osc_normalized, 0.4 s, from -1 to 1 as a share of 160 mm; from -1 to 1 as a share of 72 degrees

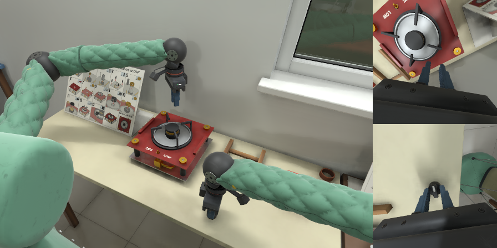R 507 -80 29, 0 0 -100, -93 -36 0, 26. L 709 264 200, 0 0 -100, 50 86 0, 22. Base. Camera 121 -279 731, 60 49 -63, 64 -76 2

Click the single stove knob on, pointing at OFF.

[-0.001, 0.005, -0.003, -0.002, 0.003, -0.003, 0.88, 0.029, 0.507, 0.134, 0.000, 0.001, 0.028, 0.60, 0.000, 0.000, 0.000]
